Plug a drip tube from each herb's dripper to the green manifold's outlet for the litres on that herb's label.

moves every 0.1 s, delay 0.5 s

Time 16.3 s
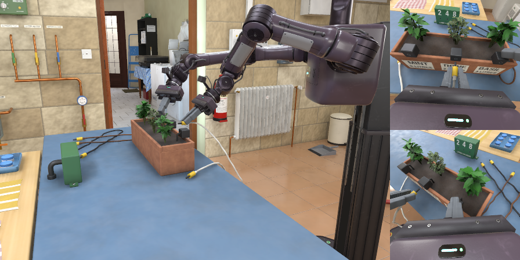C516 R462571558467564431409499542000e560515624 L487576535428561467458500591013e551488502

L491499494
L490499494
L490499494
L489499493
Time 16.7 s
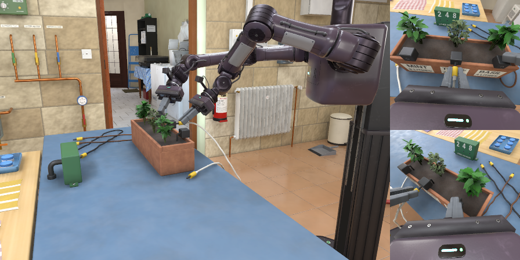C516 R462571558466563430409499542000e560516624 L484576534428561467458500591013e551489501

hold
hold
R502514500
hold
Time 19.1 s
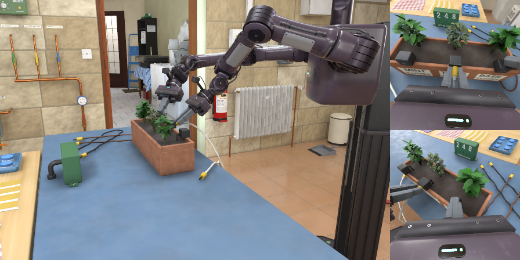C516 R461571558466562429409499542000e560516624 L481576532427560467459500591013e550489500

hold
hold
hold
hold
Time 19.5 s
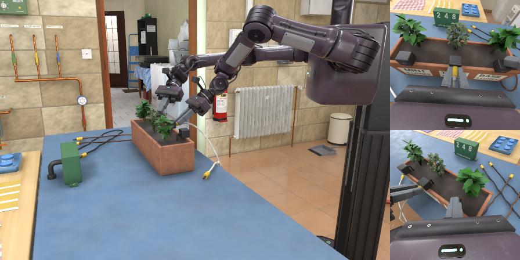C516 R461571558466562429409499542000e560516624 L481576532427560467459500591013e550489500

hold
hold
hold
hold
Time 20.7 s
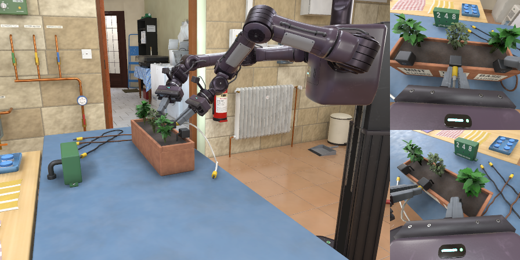C516 R461571558466562429409499542000e560516624 L481576532427560467459500591013e550489500

hold
L500500499500500500500
hold
hold
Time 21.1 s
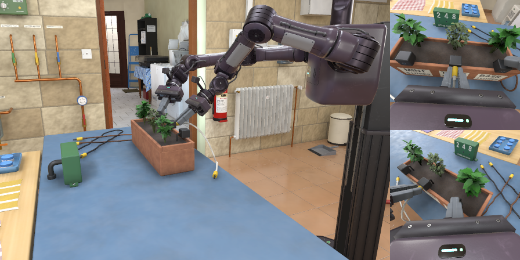C516 R461571558466562429409499542000e560516624 L481576532427560467459500591013e550489500

hold
L501500499500500500521
hold
hold
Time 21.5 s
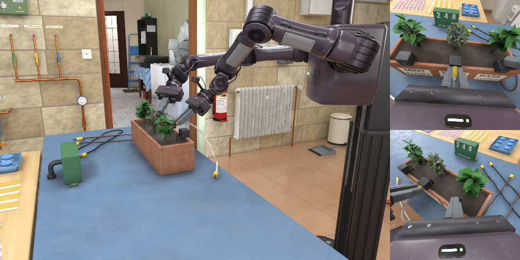C516 R462571558466562429409499542000e560516624 L481576532427560467459500591013e550489500

hold
hold
hold
hold
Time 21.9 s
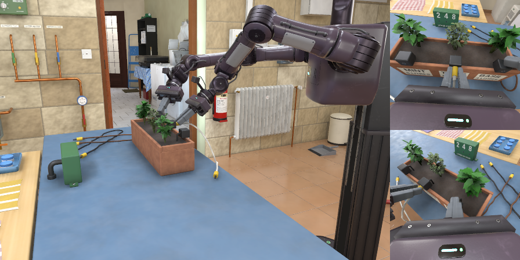C516 R462571558466562429409499542000e560516624 L481576532427560467459500591013e550489500

R504511501 L501496501
R506506502 L505491501500499499500
R508496502 L509483501500500499500
R509483502502500498534 L512476500500501500500e506482496
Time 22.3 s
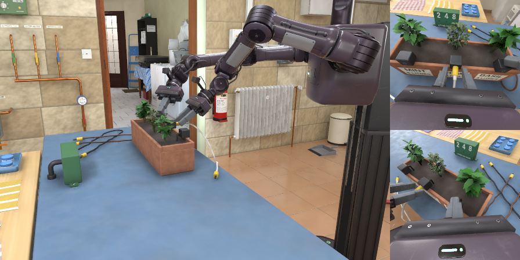C516 R462571558466562429409499542000e560516624 L482576532427560467459500591034e550489500

R509466501501500500500 L515471493500503500500e508474488
R510457502 L518470484500506500500e509472473
R509459502 L518475472500510500500e509475455
R507466500500499500500 L516483461500513499500e512479441
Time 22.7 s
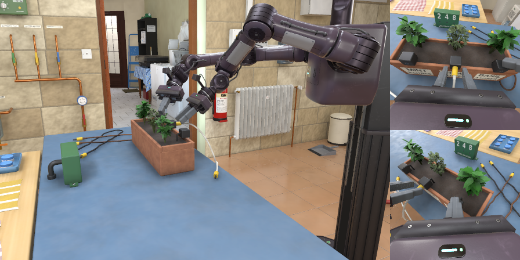C516 R463571559467564430409500542000e561515626 L483572533428561467459500591034e551487499

R504475498 L515488455500514499500e519483431
R502485498 L516490453500515499500e527490424
R502491499501500501500 L517490454500515498500e536499419
R502496500 L517490455500515498500e546510417
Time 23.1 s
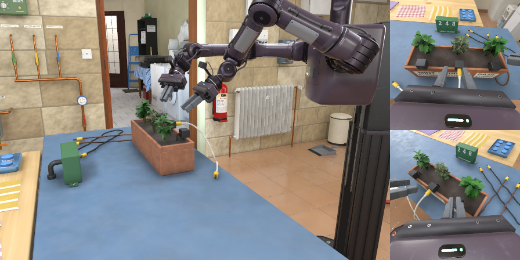C516 R466555560467564431410499543020e563508631 L490560527425561474468500595034e555474487

R502499500500500500500 L516491460500513499500e549520425
L514492467501511499500e548523442
L512493471500510499500
L511493472500510500500
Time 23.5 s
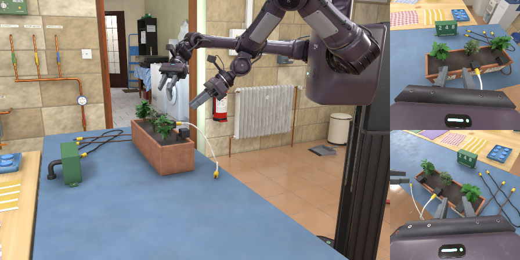C516 R467548560467564431409499542034e563504631 L496556509422562489487501599034e563469463

L512494471500510499500
L512494470499510499500
L512493470499510500500
L513493470500511499500e536564494
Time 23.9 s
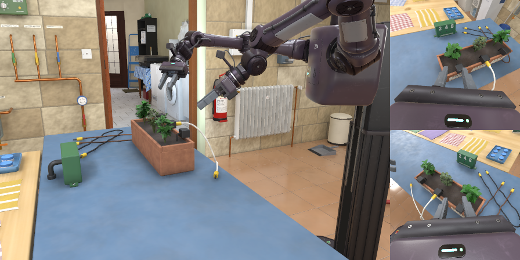C516 R467547559467565431409499542034e564504631 L502552492423563504506500600034e585475431

L512494473500509499500e527538501
L509497480499506499500e517517501
L505497490
L502498496
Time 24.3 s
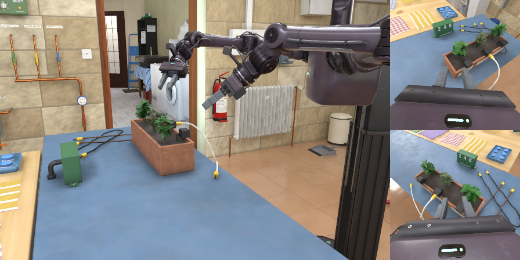C516 R467547559467565431409499542034e563504631 L507549478425564518523500597034e610513411

L501499499500500500500
hold
hold
hold
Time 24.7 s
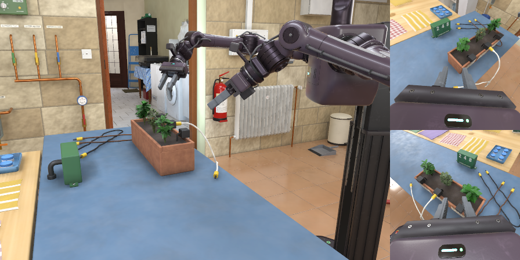C516 R467547560467565431409499542034e563504631 L511547469428565525533500594034e619524412

hold
R501500503 L501499503
hold
hold
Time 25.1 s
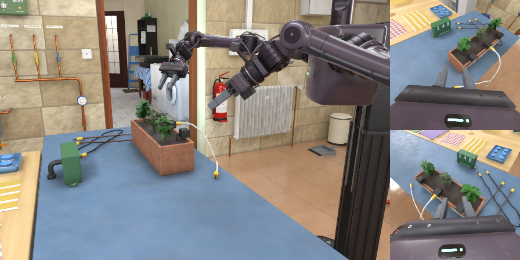C516 R467547559467565431409499542034e563504631 L511547469428565525533500594034e620525412

L502498501
R502499501
hold
B502499505
B505496515
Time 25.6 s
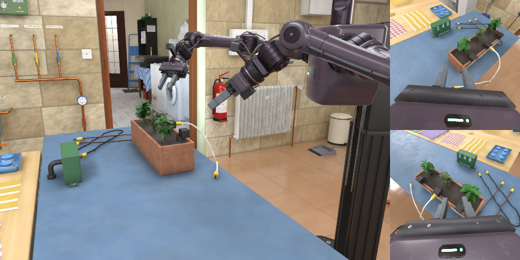C516 R466547560467565431409499542034e563504631 L511547469428565525533500594034e620525412

B509493527
L500500501 B512491538
B516490548
B519488557
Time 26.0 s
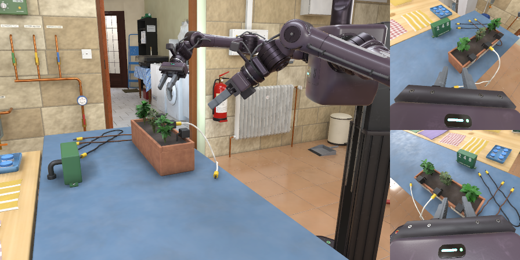C516 R467547560467565431409499542034e563504631 L511547469428565525533500594034e620525412

B521486564
B523484569
B525484573
B525483576
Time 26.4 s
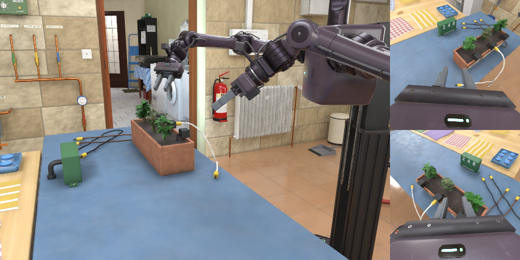C516 R462547550472565429406499535034e553504628 L514547462426565520526500597034e626525413

B525483577
B525484575
B524485571
B522485567
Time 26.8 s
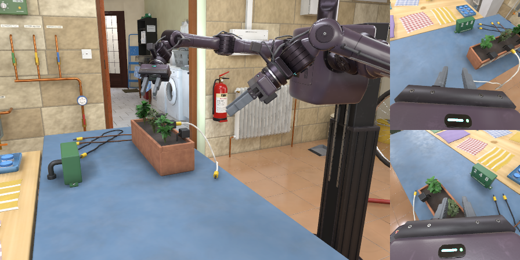C516 R454547517489565425401499514034e523504611 L524547443424565503504500600034e646525421

B520487560
B517489552
B514490542
B511492532
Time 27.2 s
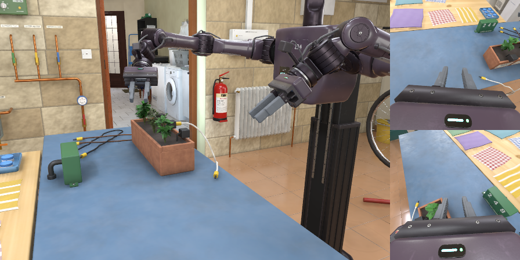C516 R454547482507565424400499490034e499504589 L538547426425565486481500598034e663525433

B507495521
B503498510
hold
hold
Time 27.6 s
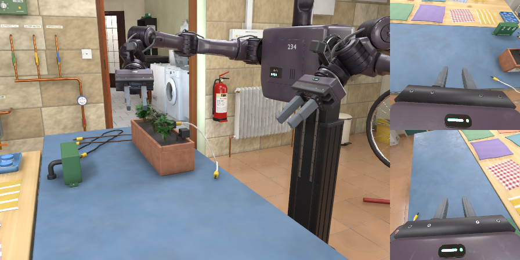C516 R458547458519565426403499474034e488504574 L551547416428565474466500594034e671525441

hold
hold
R504499504500501500500
R511497508501502500500
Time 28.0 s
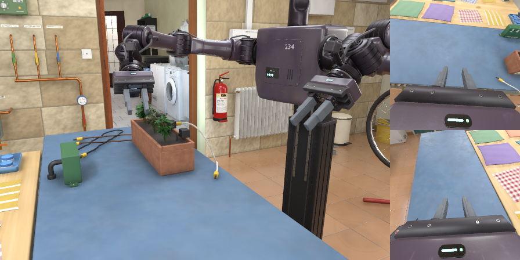C516 R462547447524565428405499468034e483504566 L557547412430565469459500591034e675525446

R520495515501504500500
R528495520501505501500
R536496524502507501500
R541496526503508500500
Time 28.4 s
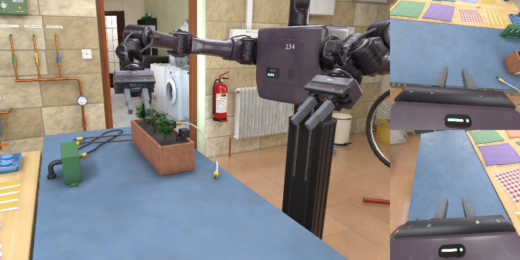C516 R462547448524565427405499468034e483504566 L557547412430565469459500591034e675525446

R543498528503508500500
R544501529503508500500
R543504528503508500500
R540507526503508500500
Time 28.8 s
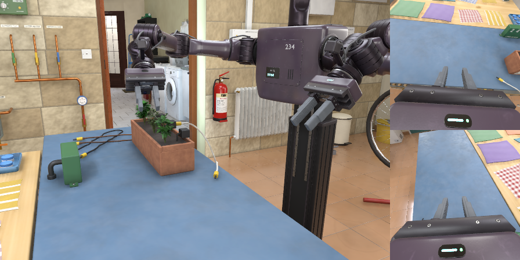C516 R470546453519566427404498473034e480505576 L557547412430565469459500591034e675525446

R536516523503508499500
R531525521503508499500
R525535518503508500500e499509499
R521543515503508500500e501512495
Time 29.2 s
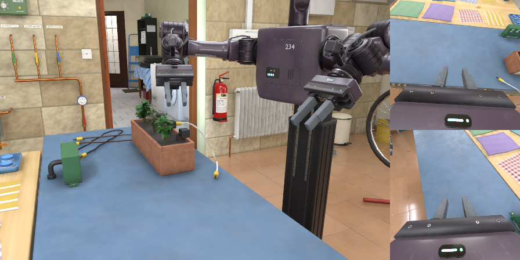C516 R488545465509569428401499486034e479507589 L557547412430565469459500591034e675525446

R519546513503508499500e499516493
R517546512502508499500
R514544508502507500500
R510542504502505500500
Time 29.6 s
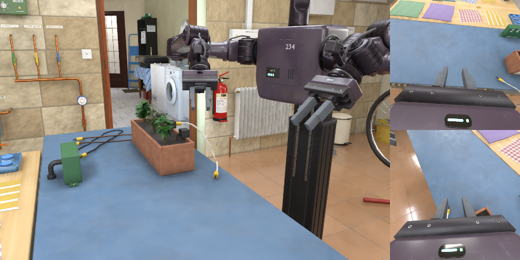C516 R504552475501572431400500499034e479509593 L557547412430565469459500591034e675525446

R506535500
R502527498500501500500
R500518497
R500510498
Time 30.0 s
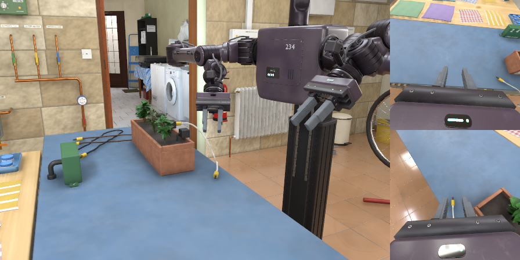C516 R513575480492575435401500513034e480518589 L557547412430565469459500591034e675525446

R500504500
hold
hold
R500499501
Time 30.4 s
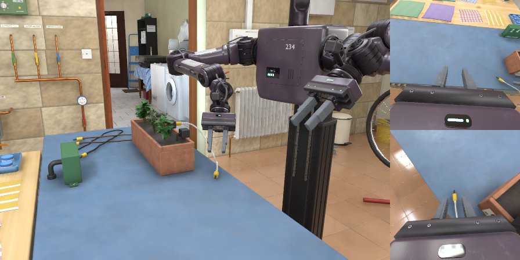C516 R515589480489576436401500517034e481525587 L557547412430565469459500591034e675525446

hold
hold
hold
R500499500
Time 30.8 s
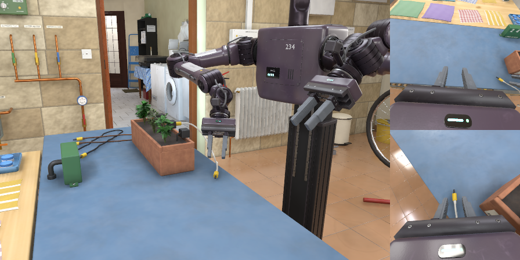C516 R515591479489576436401500516034e481526587 L557547412430565469459500591034e675525446

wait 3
R501508498
R500518494
R500523492499499500500
R500522491
R500517494
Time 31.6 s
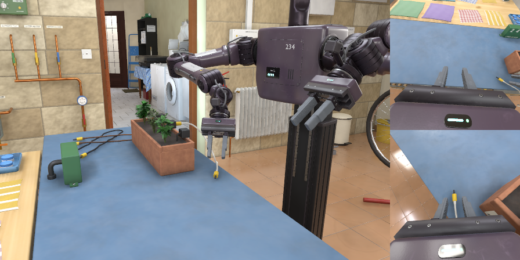C516 R515591479489576436401500516034e481526586 L557547412430565469459500591034e675525446

R500510496
hold
hold
hold
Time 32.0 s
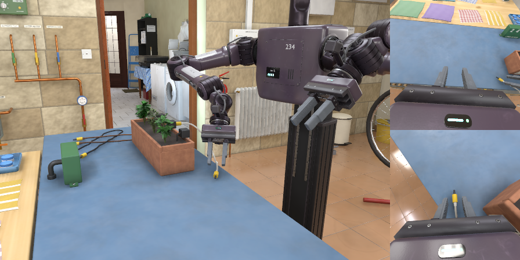C516 R515598476490576436401500516034e481529584 L557547412430565469459500591034e675525446

R500500501500500499466
hold
hold
R500499502
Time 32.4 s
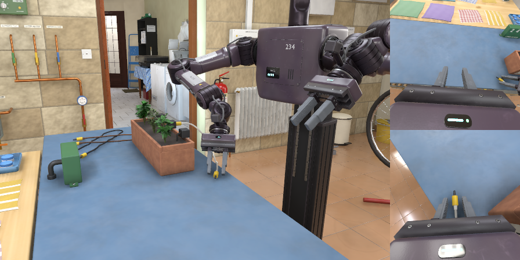C516 R515603473490576435401500515034e482532583 L557547412430565469459500591034e675525446

hold
hold
R500499501
hold
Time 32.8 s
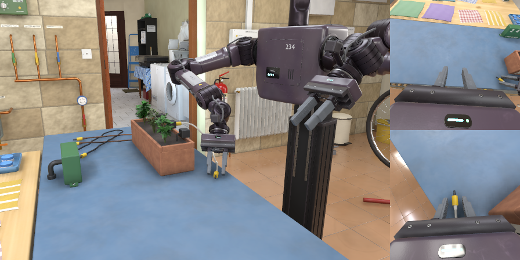C516 R515603473491576436401501515020e482532583 L557547412430565469459500591034e675525446

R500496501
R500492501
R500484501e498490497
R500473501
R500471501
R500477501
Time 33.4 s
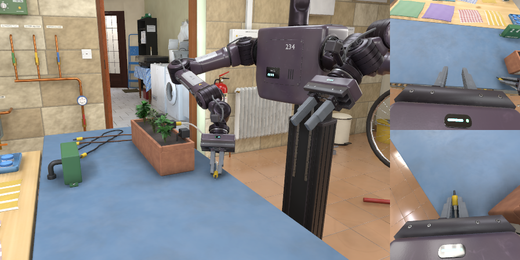C516 R515603474491576436401501515013e482532583 L557547412430565469459500591034e675525446

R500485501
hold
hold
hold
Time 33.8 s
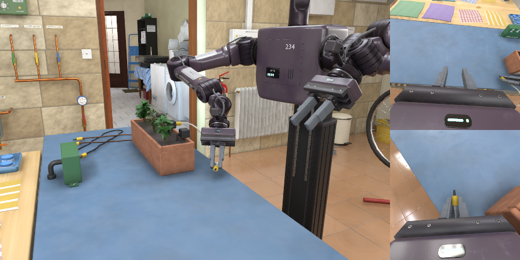C516 R515596473491576435401501515015e481528583 L557547412430565469459500591034e675525446

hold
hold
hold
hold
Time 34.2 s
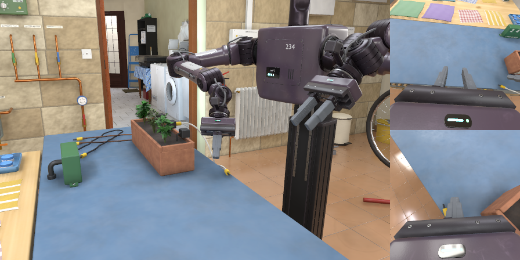C516 R515589473490576435401501515000e481525582 L557547412430565469459500591034e675525446

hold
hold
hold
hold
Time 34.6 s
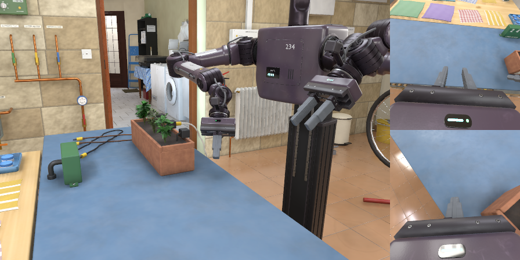C516 R515590473491576436401501515000e481525582 L557547412430565469459500591034e675525446

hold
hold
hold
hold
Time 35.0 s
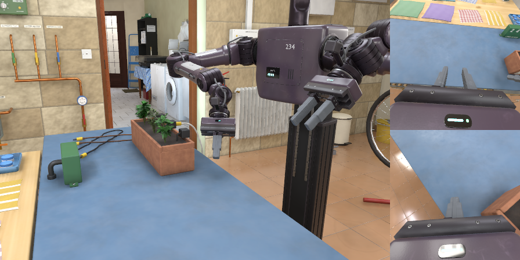C516 R515590473491576436401501515000e481525582 L557547412430565469459500591034e675525446

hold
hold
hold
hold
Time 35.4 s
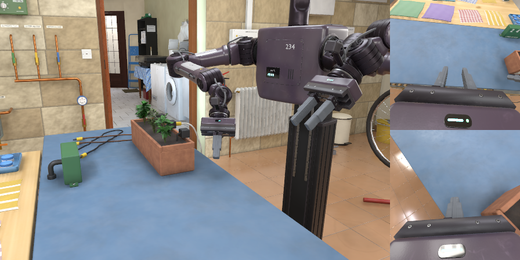C516 R515590473491576436401501515000e481525582 L557547412430565469459500591034e675525446

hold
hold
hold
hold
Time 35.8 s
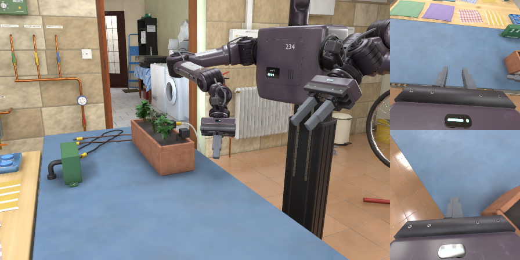C516 R515590473491576436401501515000e481525582 L557547412430565469459500591034e675525446

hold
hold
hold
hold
